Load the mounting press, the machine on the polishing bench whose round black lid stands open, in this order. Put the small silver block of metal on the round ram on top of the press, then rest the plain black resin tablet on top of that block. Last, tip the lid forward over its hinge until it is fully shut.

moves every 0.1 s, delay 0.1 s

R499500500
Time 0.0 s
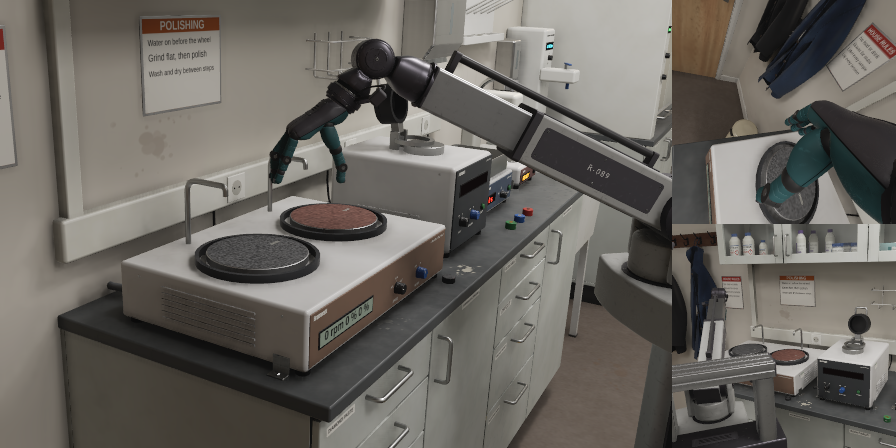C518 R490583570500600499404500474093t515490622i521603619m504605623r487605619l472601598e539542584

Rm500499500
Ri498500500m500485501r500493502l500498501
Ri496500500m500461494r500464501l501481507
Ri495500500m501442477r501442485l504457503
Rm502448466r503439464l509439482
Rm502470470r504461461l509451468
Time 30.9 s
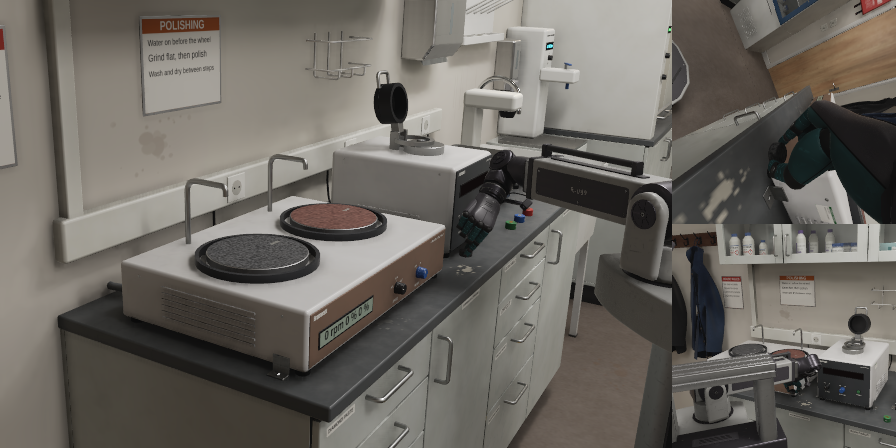C518 R585646678456590503475491403009t515524622i516564622m507532570r492529564l483531557e621600682

R517455526496514500500t501516495i502485496
R508453528497516500500
R501453529499518500500
R495453530500519499500t502515496
R492454532500520499500
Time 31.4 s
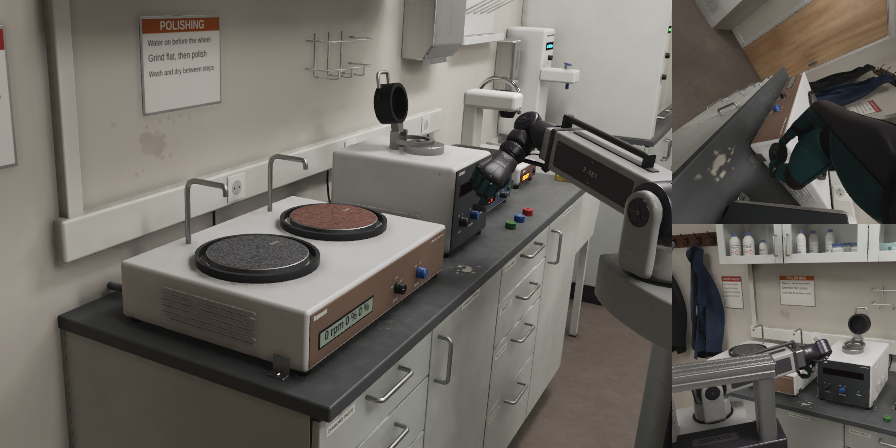C518 R589623692458590510451487414009t514524622i516564622m507532570r492529564l483531557e629585689

R488456534501520500500
R486459536502520500500
R483463537502520499500
R481468539502521499500
R478474541502521499500
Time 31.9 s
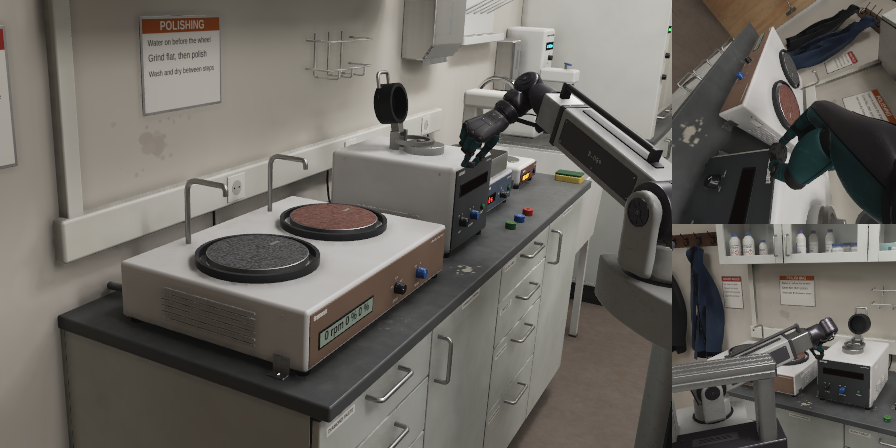C518 R582601713468591526421490439009t515524622i516564622m507532570r492529564l483531557e626563697

R476479543502521498500
R475483544502520498500
R474485545503520498500
R474487547503520497500
R474489547503520497500
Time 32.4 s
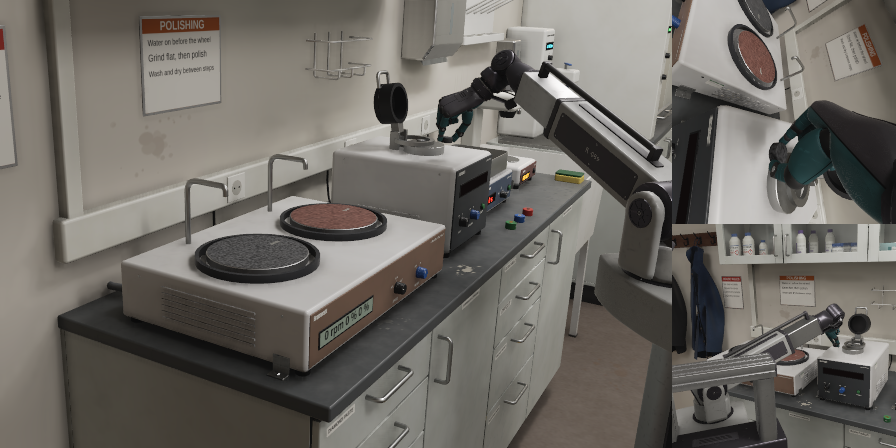C518 R570593735483592536405495468009t515524622i516564622m507532570r492529564l483531557e615555706

R476490546503520498500
R479491542503518498500
R484497531502513498500
R490503519502508499500t501515496i503484496
R495504508502504500500
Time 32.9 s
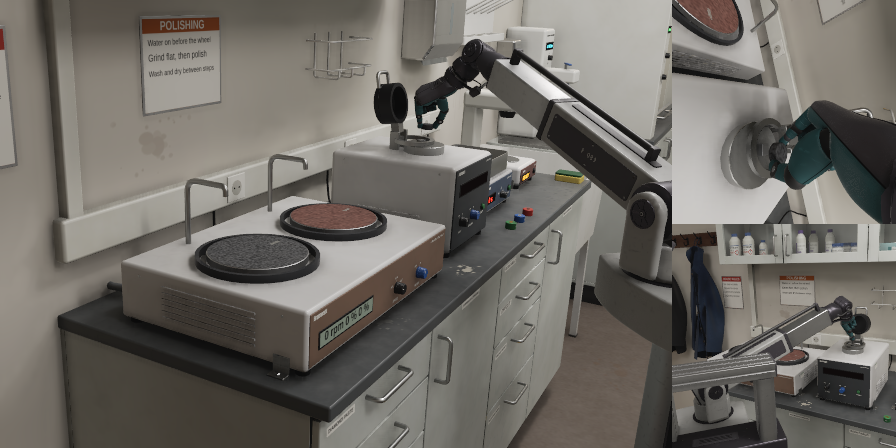C518 R560589756499591541400500497009t515524622i516564622m507532570r492529564l483531557e600550718

hold
Rt501510498i501489498
Rt501506499i500493499
Rm500500502r500501499l501500502
Ri500494499m500500503r500501500
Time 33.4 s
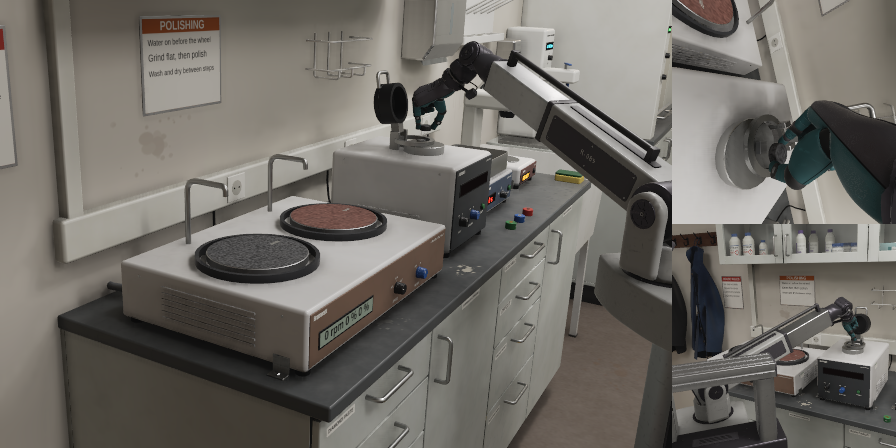C518 R560590757499591542400500499010t514523622i516563622m507532570r492529564l483531557e599551718

Rt501508498l501500503
hold
hold
R494505498
R490511497500501500500
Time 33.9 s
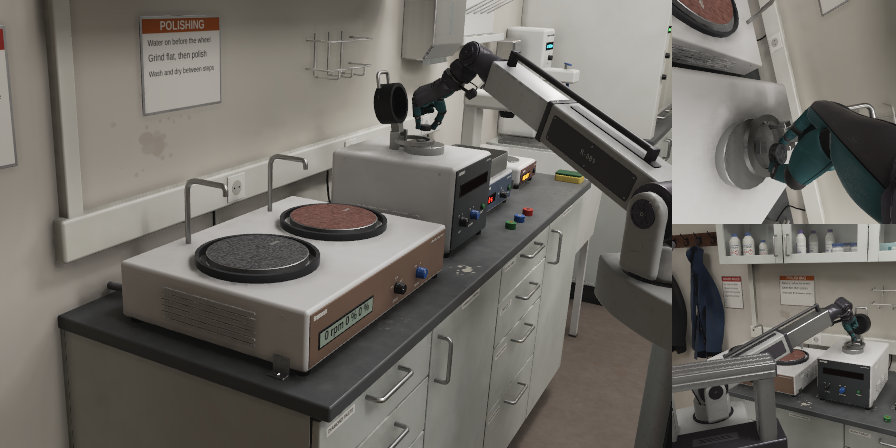C518 R560590757499591542400500499010t514523622i516563622m507532573r492530566l483531558e599551718

R491513497
R495512498
R498509499
R498506498
R499503498
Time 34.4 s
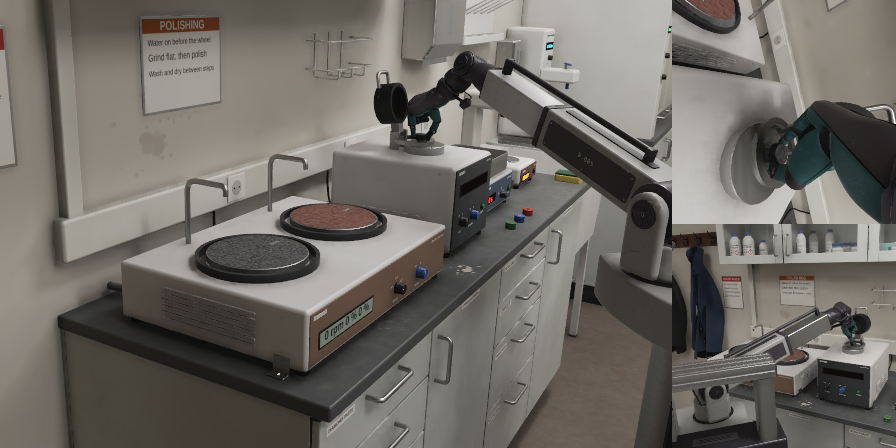C518 R557597757500591542400500500010t514523622i516563622m507532573r492530566l483531558e596556718

R499501499
Rt502510498i501493499
Rt502511497i501491498m500500499l501500500
Rt502509498i501493499
Rt500503500i500497500r500500499l501500500
Rt500499500i500501500m500500501r500500501l500500501
Rt500499500m500500501r500500501
Rt500499500i500501500r499500500
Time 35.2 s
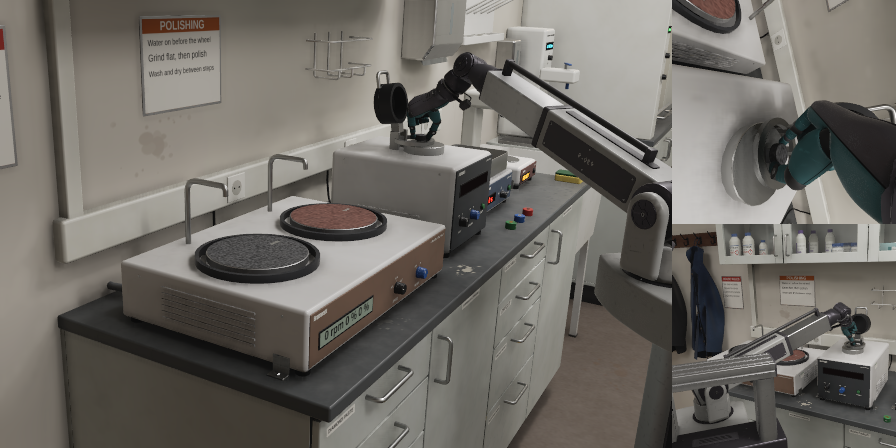C518 R557597757500591542400500500011t513522622i515564622m507533572r492530566l483531558e596557717

Rt500499500i500501500r500500499
Rt500496500i499503500
Rt501492500i499509501m500501503r500500503l500500502
Rt502488500i500513500m500500506r499501505l499501505
Rt503486500i500511500m500500507r499501506l500501508
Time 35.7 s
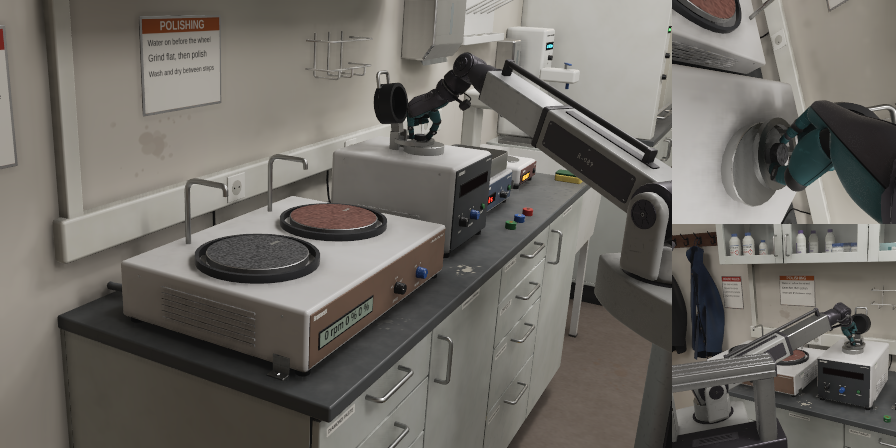C518 R556597757500591542400500500014t513521621i515568623m507533574r492529567l483531559e596557717

Rt503485500m500501506r499502505l500500504
Rt504486501m500501505r500501503l500500506
Rt504491501r500501503
Rt503498501m500501503
Rt500506500m500501503r500500502l500501502
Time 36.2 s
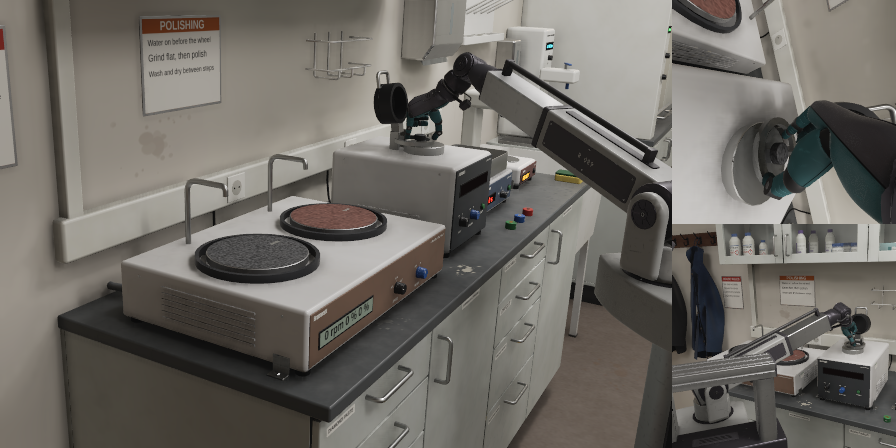C518 R557597757500591542400500500036t516505622i515579623m507534583r492531575l482531567e596557718

Rt499508500l500501502
Rt498508500m499501502r500500501
Rt499507500m499502501
hold
Rt499508499m500501501
hold
Rt499508499
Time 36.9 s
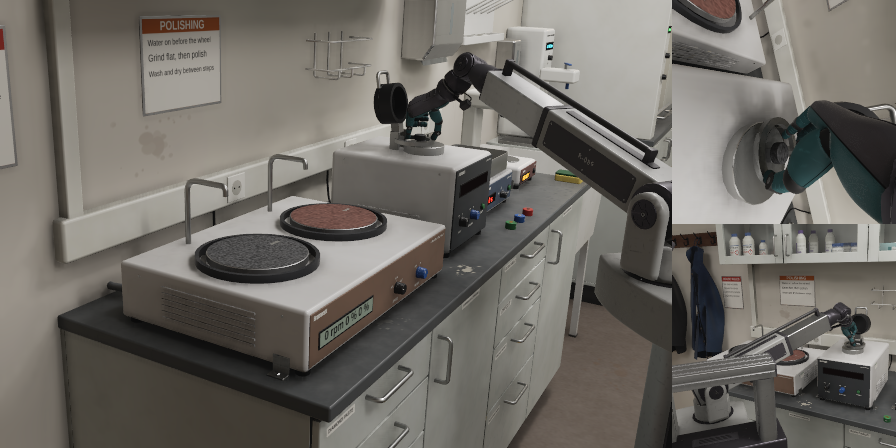C518 R557597757500591542400500500031t515511622i515579623m506536587r492532578l482532570e596557717

hold
Rt499508499
Rt500509498
hold
hold
Rt499509498
hold
hold
hold
Rt500509498
hold
hold
hold
hold
hold
Rt500510497
hold
hold
hold
hold
hold
hold
hold
hold
hold
hold
Rt500508497
hold
hold
hold
hold
hold
hold
hold
Rt500507498
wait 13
Rt500507497
hold
hold
hold
Rt500506498
hold
hold
hold
hold
hold
hold
hold
hold
hold
hold
hold
hold
Rt500507499
hold
hold
hold
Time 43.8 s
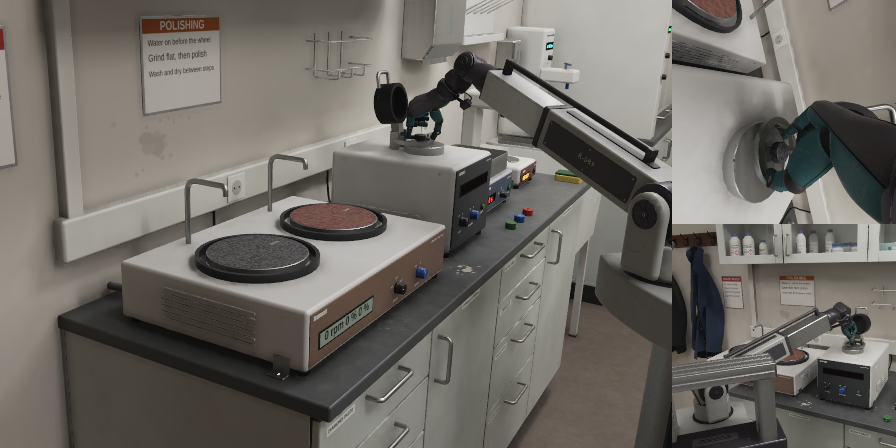C518 R557597756501591542400501500030t515512622i515579623m506536587r492532578l482532570e596556717

Rt501507498
hold
hold
Rt501507498
hold
hold
Rt501507498
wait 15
Rt500506498
hold
hold
hold
hold
hold
hold
Rt500505498
hold
hold
hold
hold
hold
hold
hold
hold
Rt501506499
hold
hold
hold
hold
Rt501507498
R497501499
hold
hold
hold
hold
hold
hold
hold
Rt501506498
hold
hold
hold
hold
hold
Rt501505499
hold
hold
hold
hold
hold
hold
hold
hold
R497492499t501498499i500507500
R498482499499501501500t501492499i500510499
R503470497497504502500t500485500i500512498
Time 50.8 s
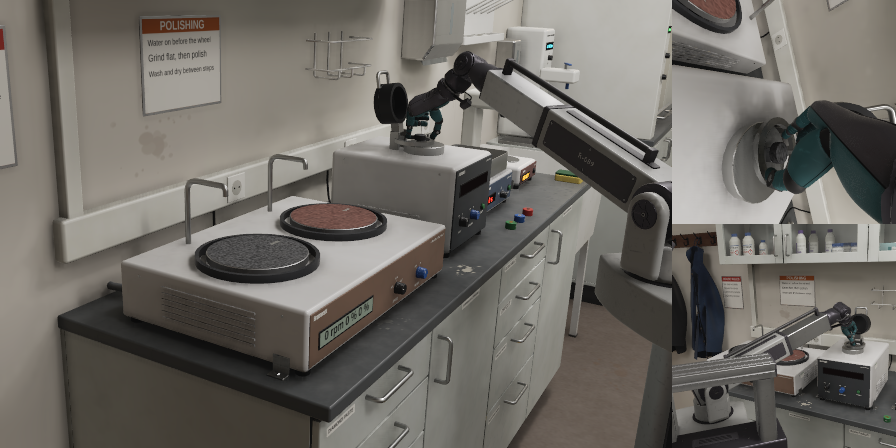C518 R557596756500591542400500500029t515514622i515580623m506536587r492532578l482532570e596556717

R507463494494507504500
R506458494493510506500t499495500
R501456498492513507500t500500501
R493456503492514507500t500502500i500501500
R485457507492514507500
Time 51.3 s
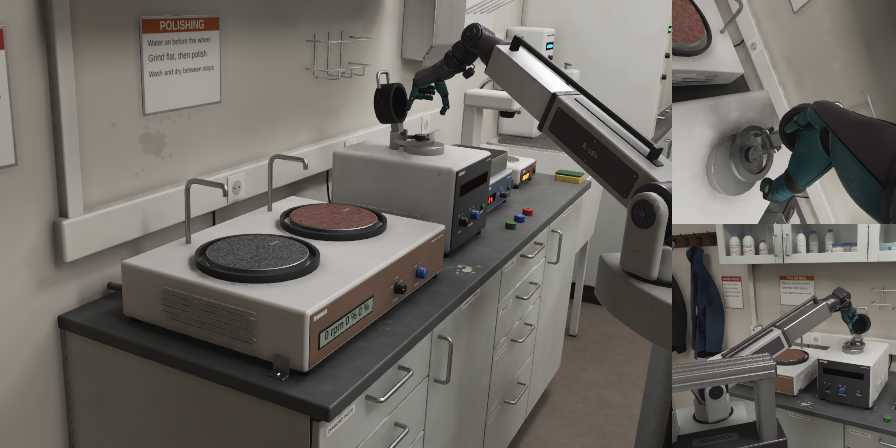C518 R559574755498595531402492518049t515500622i515592622m506536587r492532578l482532570e598535718

R480461510493514507500
R477466513493514507500
R473471516494514508500
R469476519494514508500
R469484519495514508500
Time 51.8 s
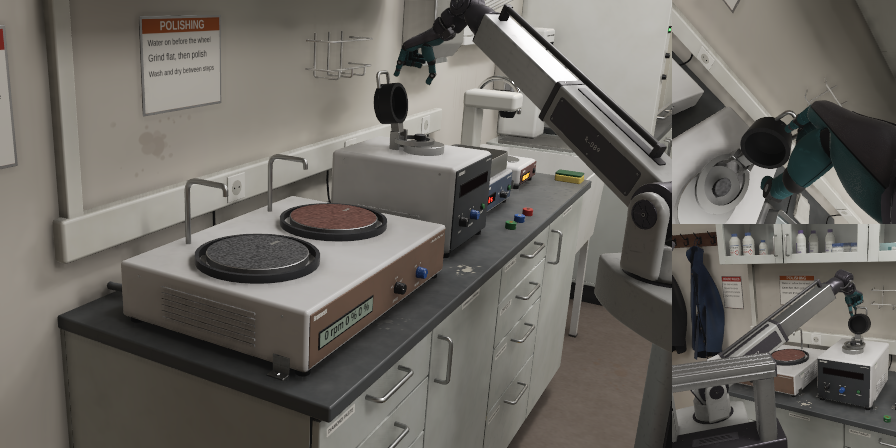C518 R548557761493598519410485542047t515502622i515593622m506536587r492532578l482532570e590522723

R472494517496513507500
R479507512497511506500
R486516508498508504500
R493520503499504502500
R496519500499502501500
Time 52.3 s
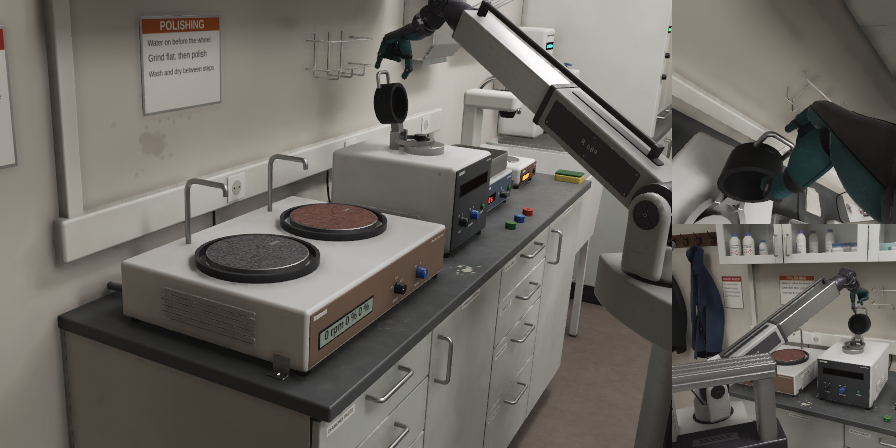C518 R535557769485598513424481562047t515502622i515593622m506536587r492532578l482532570e578525729

R498512499
R499504498
hold
hold
R505499494501500500500t500501500i500498500
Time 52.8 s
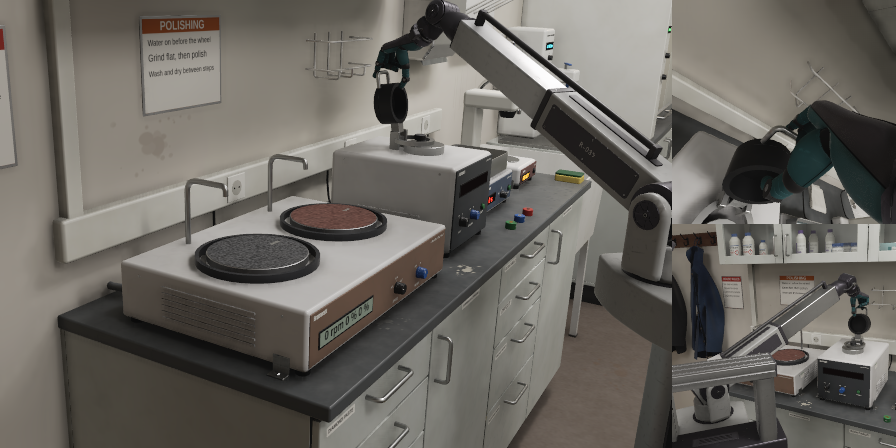C518 R535562769485598512425481563047t515502622i515593622m506536587r492532578l482532570e578528729

R512498489t500505500i500495501
R519495486499500498500t500508500i500499500
R524493484496499495500t500510500i500502499
R528494482495497494500t500509500
R532497481494496493500t500507500i501500500
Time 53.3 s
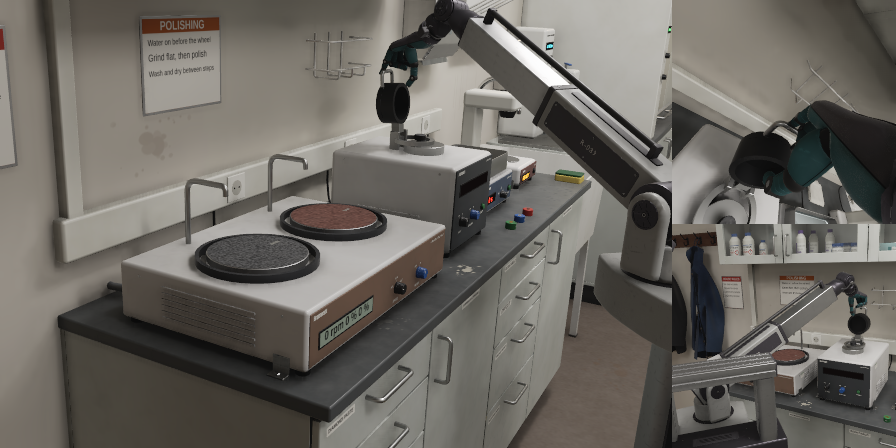C518 R542560765487599511424483563045t515509622i515602619m506536587r492532578l482532570e584525725

R534501480494496493500i500497501
R535506480494495493500
R535513480495495493500i500491504
R533519481496495495500
R531522481498495497500t500499501
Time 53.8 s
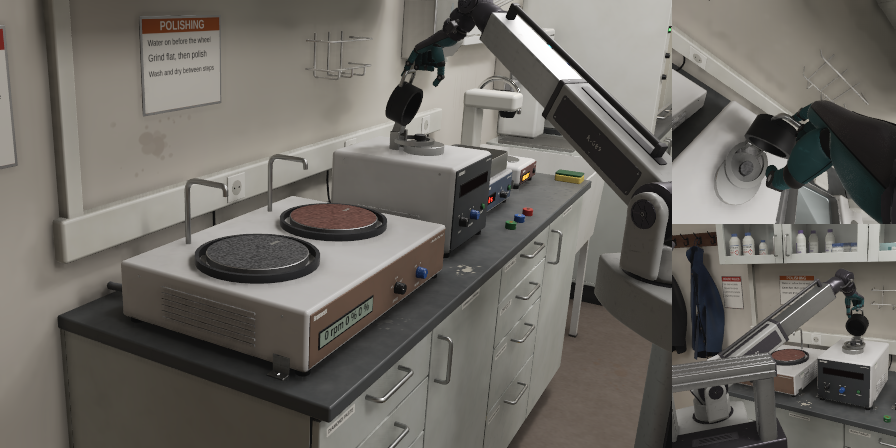C518 R560561755497600502418496557043t515516622i516611615m506536587r492532578l482532570e597523721

R528526482499495498500t500493500i500489504m500500499
R525533485498496498500t500497500i500486505m500499496r500499497l501500498
R520538488498496497500m500498496r500499496l501499497
R514542492m500498496r500499496l501499496
R508539495t500503500i502497501m500498496r500499496l501500497
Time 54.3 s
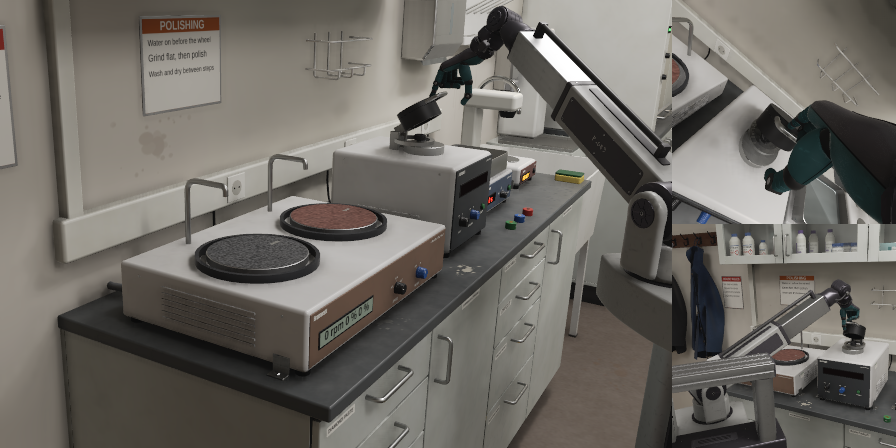C518 R576572746496600503414495550038t515512622i513595621m506535584r492531576l482532568e612534714

R507531496t500511499i501497501m500499496r500499496l501500497
R508523495t501511499i501491502m501499496r500499496l501500497
R507519495t501510498i501491501m501499496r500499496l501500497
R505521496t501506499i501489502m500499496r500499496l501500497
R503525498t500505499i501485503m500499496r500499496l501500497
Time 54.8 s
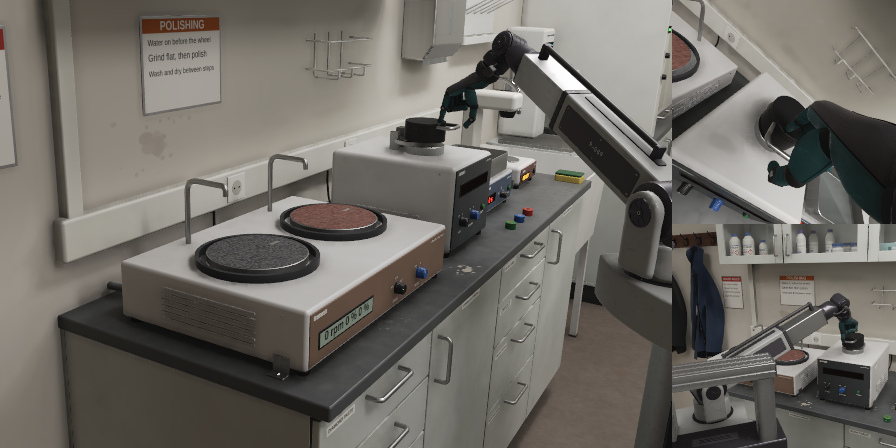C518 R580585744497600502413496549026t516523621i514596621m507533578r492530571l483531563e616546711

R501528500t500504499i502480503m500499496r500499496l501500497
R501530501i503479504m500500496r500500496l501500497
R497502503499500499500t500501500m500500498l500500499
Rt499491502i503479505m500501504r499500503l500500502
Rt499479503i502491503m500502509r499501506l500501509
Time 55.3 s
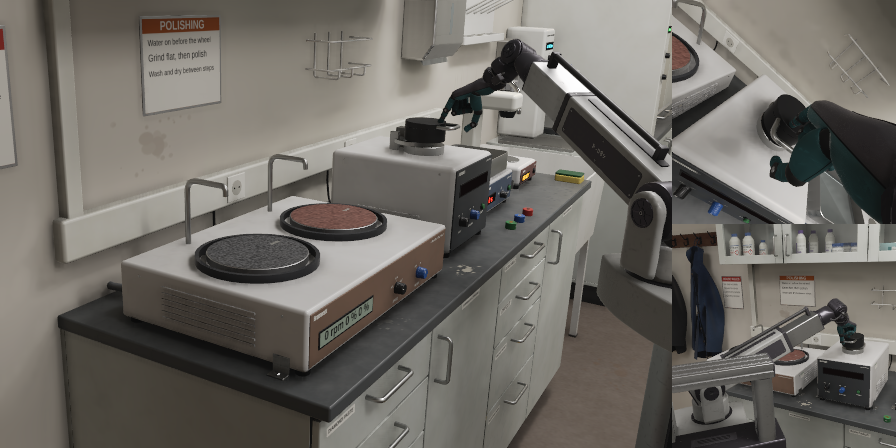C518 R581587743490599507414488549022t516529620i513599619m507532572r492529566l483531558e620550708

Rt499475502i501501500m500502509l500501511
R499505500m499503509r500501503
R498504501m499503507r500501503l500501506
R498502501r500501503l500501502
R499502500499500498500i501497501m500501502r500501503l500501502
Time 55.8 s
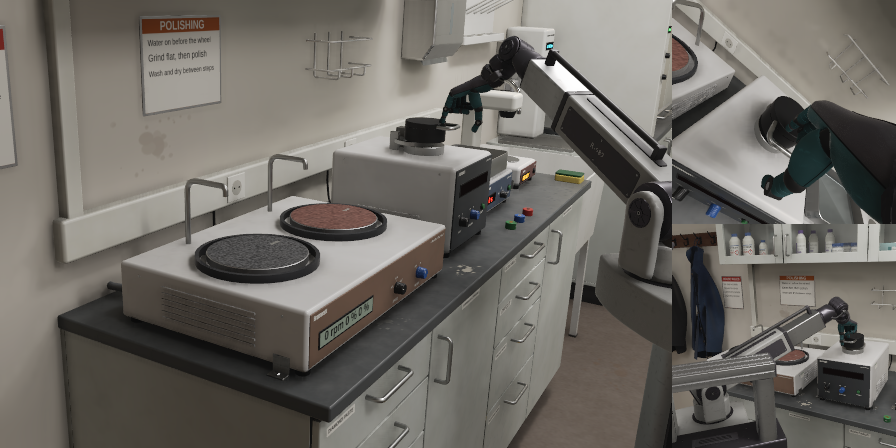C518 R581586744492600505413490549047t515503622i514595621m506535585r492530574l482531568e619548709

R499501499i501497501r500501502l501501502
hold
R499500500t500499500
R499494499i501497501
R500487498
